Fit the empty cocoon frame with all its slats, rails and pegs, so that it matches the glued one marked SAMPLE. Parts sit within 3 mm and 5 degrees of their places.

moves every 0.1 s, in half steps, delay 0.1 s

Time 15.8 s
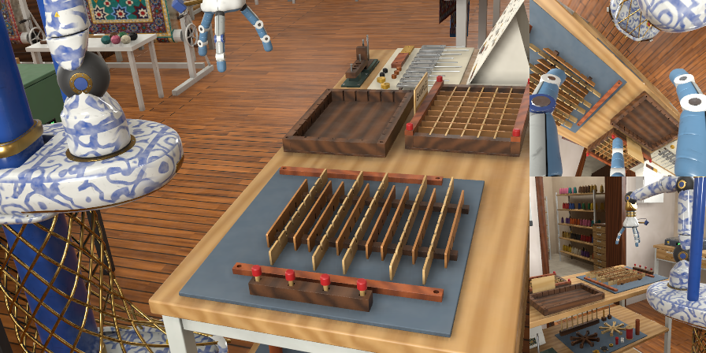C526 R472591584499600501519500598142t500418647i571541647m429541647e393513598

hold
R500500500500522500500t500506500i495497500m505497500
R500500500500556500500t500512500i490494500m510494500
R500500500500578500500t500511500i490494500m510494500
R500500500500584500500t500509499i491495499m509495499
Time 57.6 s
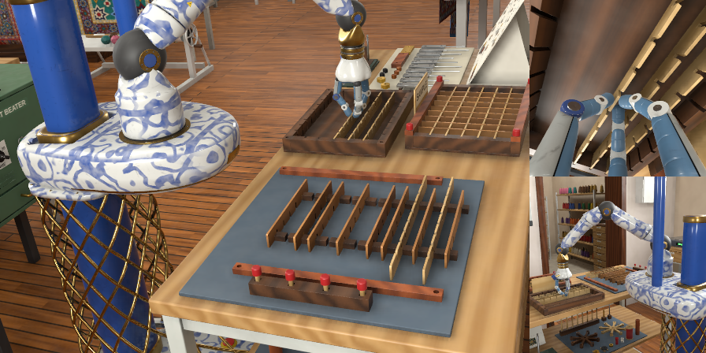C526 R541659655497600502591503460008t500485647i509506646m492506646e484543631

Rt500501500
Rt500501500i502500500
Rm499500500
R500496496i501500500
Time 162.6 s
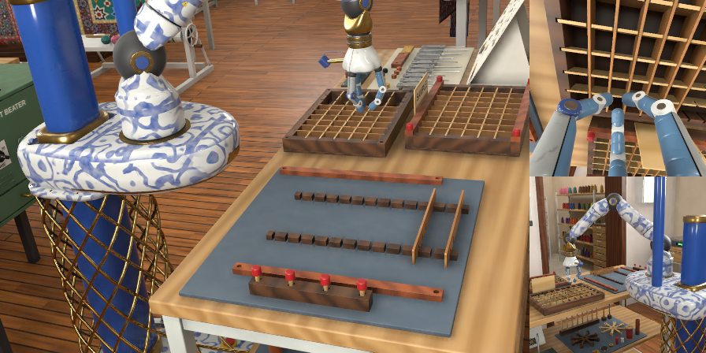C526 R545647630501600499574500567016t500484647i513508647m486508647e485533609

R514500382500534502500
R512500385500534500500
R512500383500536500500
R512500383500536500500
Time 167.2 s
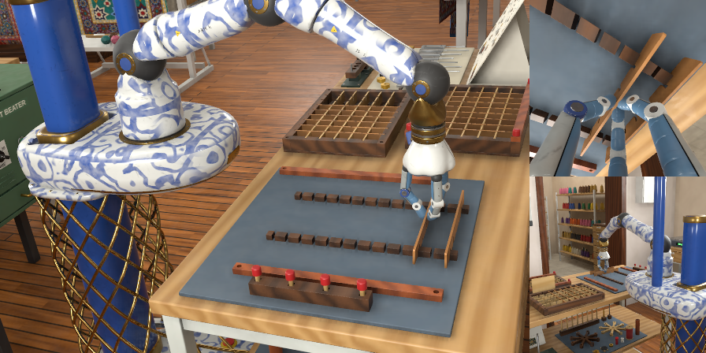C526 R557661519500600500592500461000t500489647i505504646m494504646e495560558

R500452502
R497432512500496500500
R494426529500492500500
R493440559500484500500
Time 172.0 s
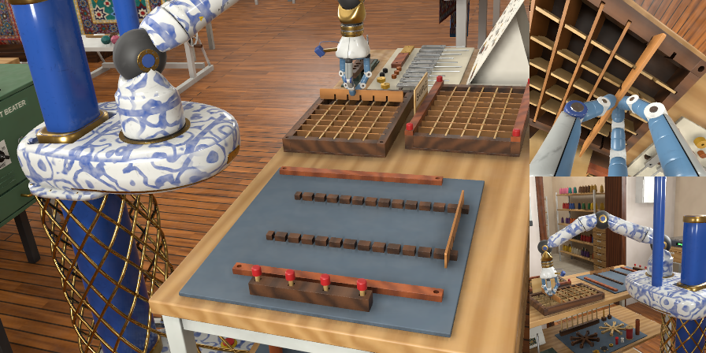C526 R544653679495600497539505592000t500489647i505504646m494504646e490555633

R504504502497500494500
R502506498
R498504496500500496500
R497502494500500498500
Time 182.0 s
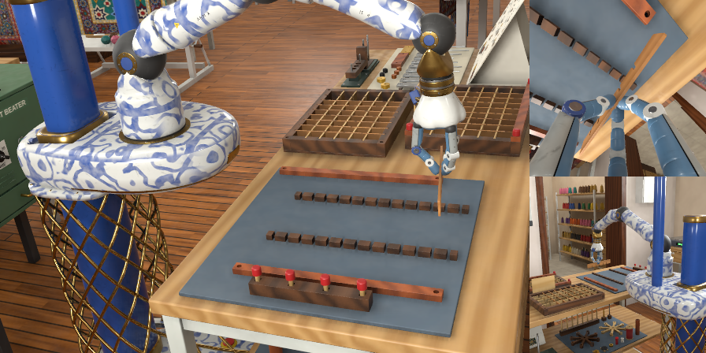C526 R565643535505600498597495478000t500489646i505503646m494503646e493547567

R475498611500472502500e485448558
R473500611500472502500
R473500609500472502500
R475500607500474502500
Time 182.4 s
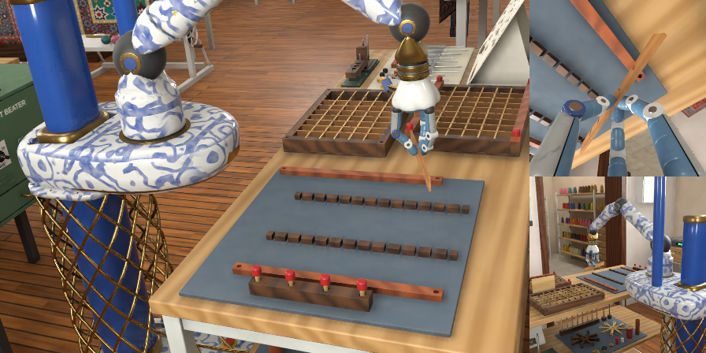C526 R559643558505600498600495498000t500489646i505503646m494503646e489537579

R477500608500474502500
R475500611500474504500
R475498611500472504500
R477500608500472502500
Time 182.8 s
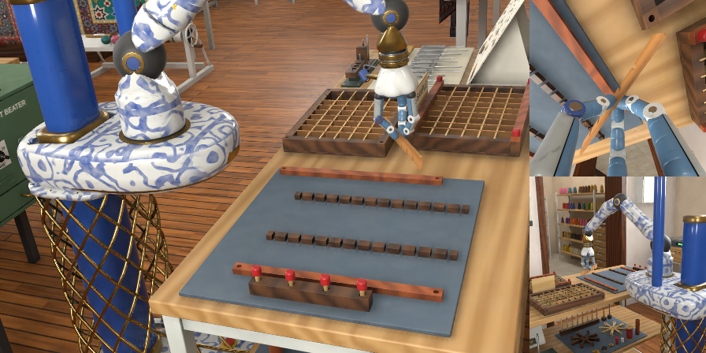C526 R554643581504600498598496518000t500489646i505503646m494503646e486531588

R477500608500472502500
R475500609502474502500
R477498608502474502500
R479498610500472502500
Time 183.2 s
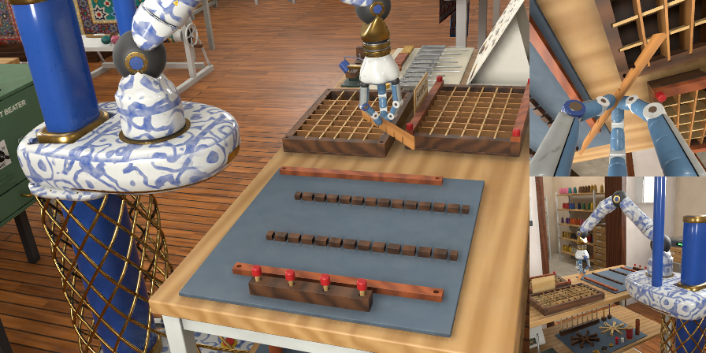C526 R550643601504600499594497534000t500489646i505503646m494503646e484529595

R479500610500472502500
R481500610500472500500
R481500610500472500500
R483500610500472502500
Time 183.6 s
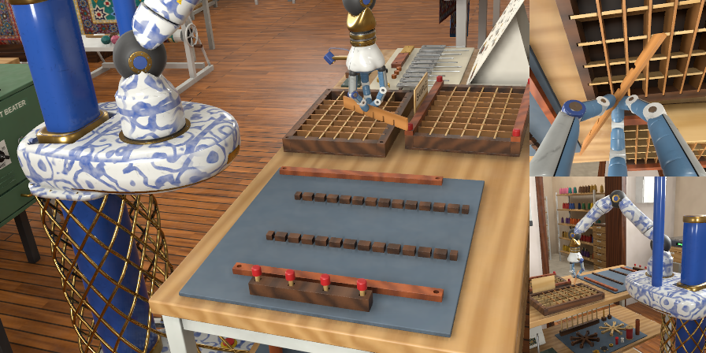C526 R546643625503600500585498553000t500489646i505503646m494503646e482529604

R486500612500472502500
R489500609500472500500
R492498611500470500500
R496498613502470500500
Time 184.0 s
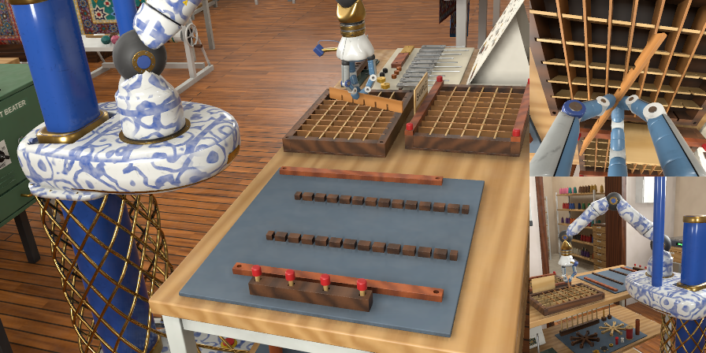C526 R543643648502600500572499569000t500489646i505503646m494503646e483532614

R502500612502470500500
R510502612500468502500
R519504607500468500500
R522512596500472500500
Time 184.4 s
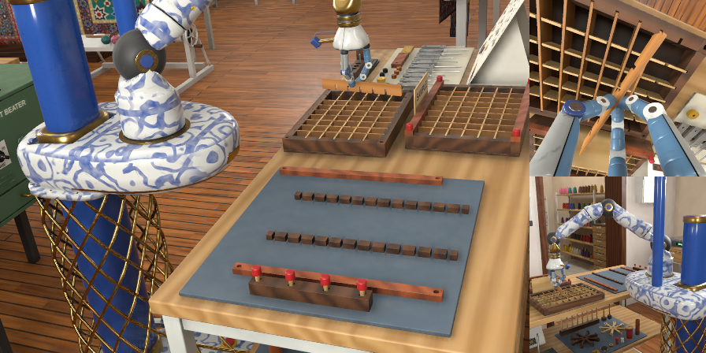C526 R545643674501600500552499585000t500489646i505503646m494503646e487545628

R519520579500476500500
R515534553502484500500
R509542529502490498500
R503528512
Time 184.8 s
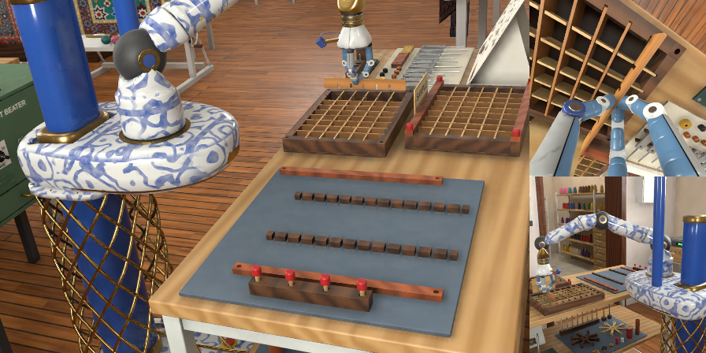C526 R548649686500600500541500591000t500489646i505503646m494503646e489556635

R502510504
hold
hold
hold
hold
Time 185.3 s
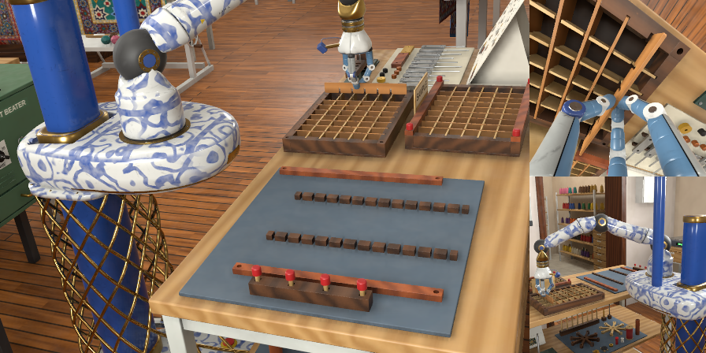C526 R548651687501600501540499592000t500489646i505503646m494503646e490559636

R498502498500500502500
R496504496501500506500
R496506496
R498506500
R500504502
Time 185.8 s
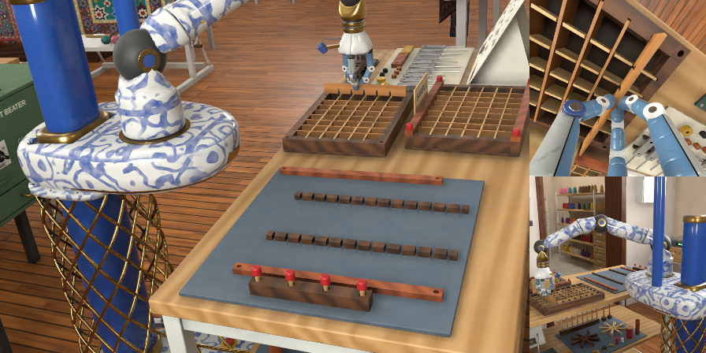C526 R547652686499600501540500592000t500489646i505503646m494503646e491560636

R502502504
R502500504
R502500504
R502504502498500498500
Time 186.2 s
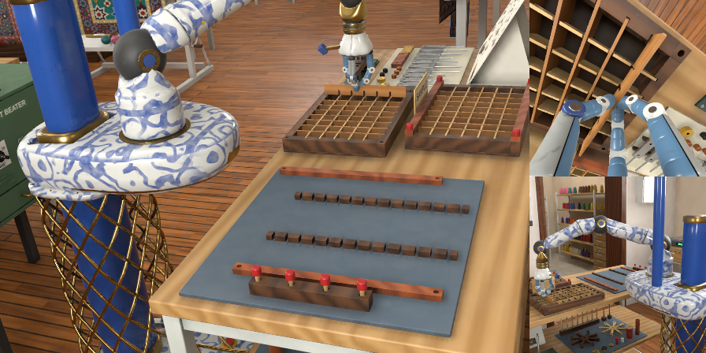C526 R548653687499600501540500592000t500489646i505503646m494503646e491562636

R502506500498500496500
R500506498498500496500
R498502496
R497500494
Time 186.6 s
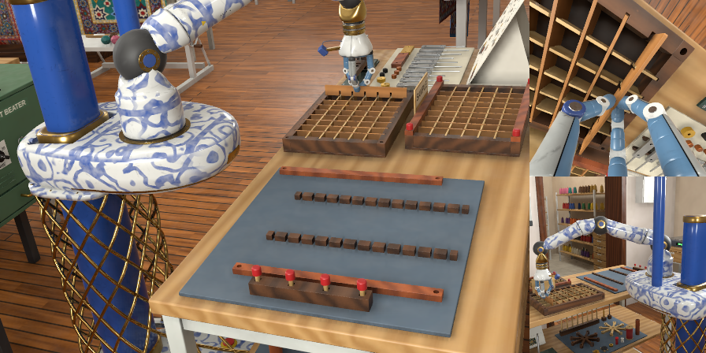C526 R548654687500600499540501592000t500489646i505503646m494503646e490562637

hold
R500500498
R498502502
R498504502
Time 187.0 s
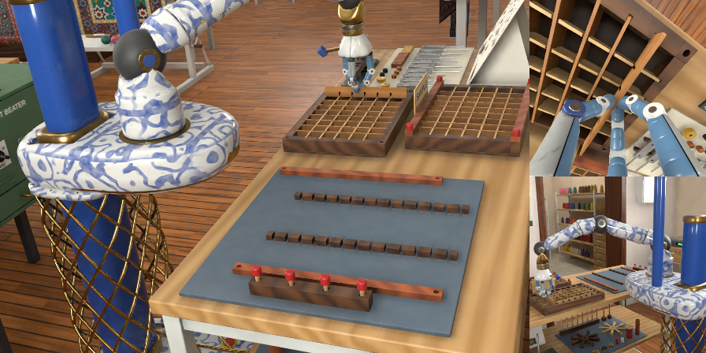C526 R548654687501600499540500592000t500489646i505503646m494503646e490561637

R500508502
hold
hold
hold
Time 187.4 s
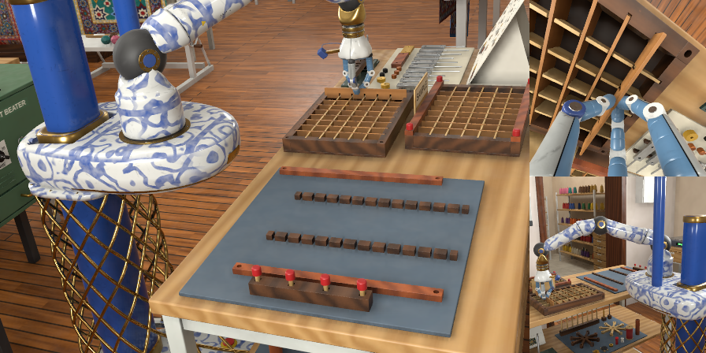C526 R548655687500600499540501592000t500489646i505503646m494503646e491562637

R500508500
R500516500
R500520500
R500518500
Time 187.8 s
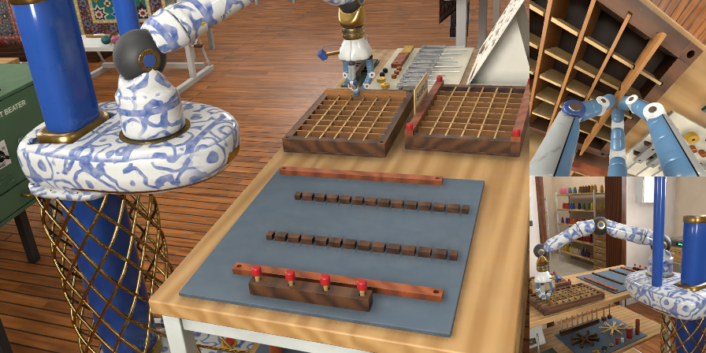C526 R548657687500600499540501592000t500489646i505503646m494503646e491563637

R500512500
hold
hold
Rt500508496i490494494m510495494
R500500502t500501500i499500500m501500500
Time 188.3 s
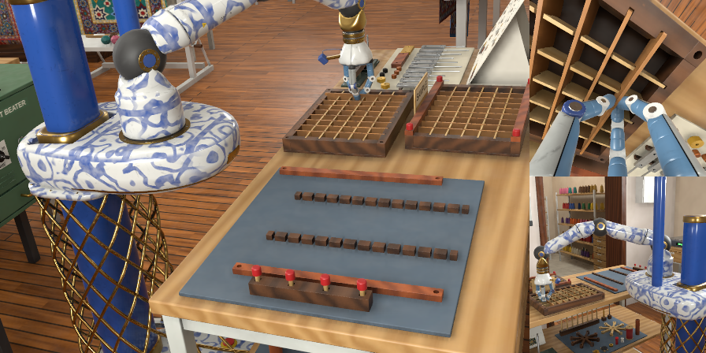C526 R548659687501600499540500592000t500488646i505503646m494503646e491565638

R500498504t500499500i501500500m499500500
R500498504t500499500i502501500m499501500
R500496502t500499499m499501499
R500492500t500499499i503502500m498502500
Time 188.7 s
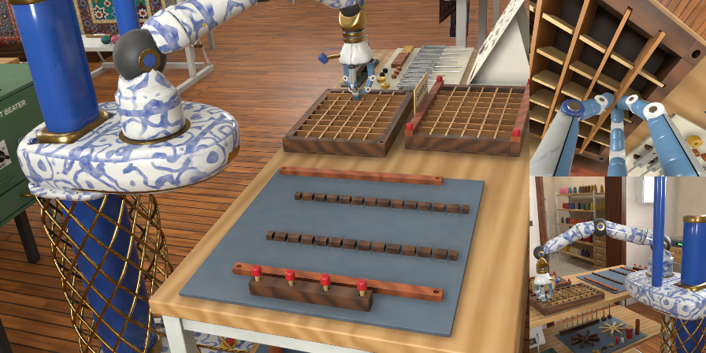C526 R548659687500600499540501592004t500485647i506504646m492504646e491565638

R500482500t500497499i504502500m497502500
R498478498
R498484498
Rt500501500i504502500m497502500
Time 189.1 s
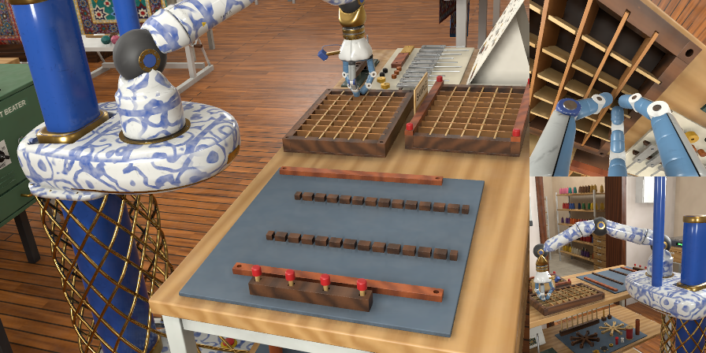C526 R548656687501600499540500592011t500482646i509505646m489506646e490563637

Rt500502500
hold
R500496498i502501501
R499478484
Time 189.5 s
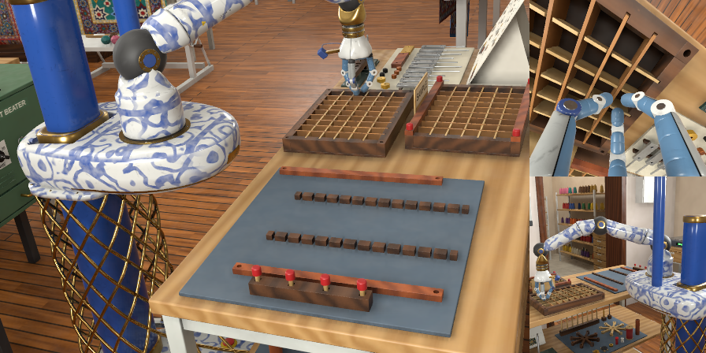C526 R548655687500600499540501592014t500484646i513507646m487507646e490562637

R495460464t500497501i504502501m497502501
R490460433t500491500i508505500m492505500
R486472409500498500500t500486500i513507500m487507500
R485484393t500488500i511506500m489506500
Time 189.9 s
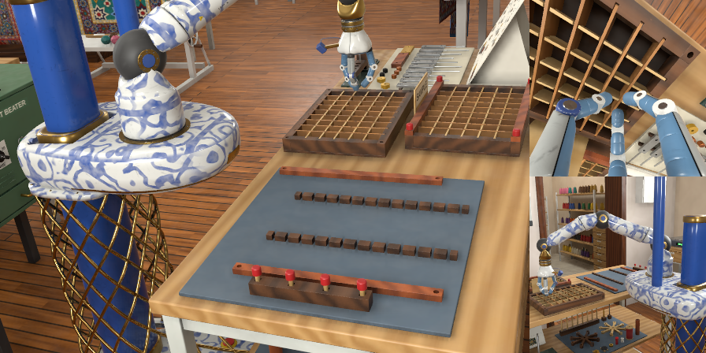C526 R547649678501600500540500592025t500479647i518510647m482510646e489548628

R484492387i507504500
R484498387
R484500387m499501500
R484500389
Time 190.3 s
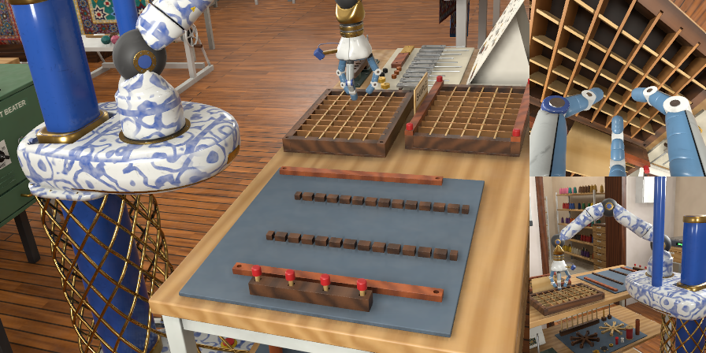C526 R544647657502600500539499592045t500469647i526515647m474515646e487539618

R484500387
R484500387498500502500
R484500389
R484500389
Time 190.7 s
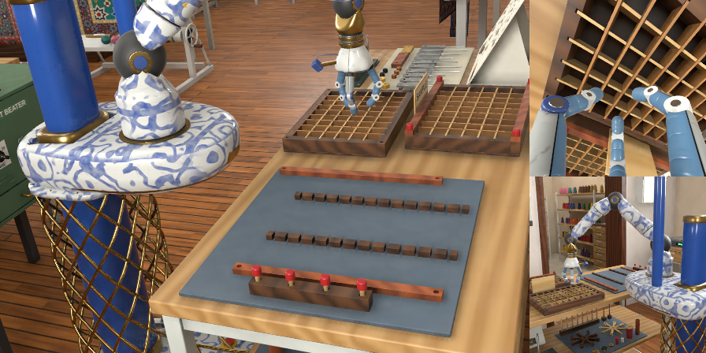C526 R540647634501600500539500592046t500469647i527515647m473515646e484531605

R484500389
R484500389
R484500389
R484502389500500502500
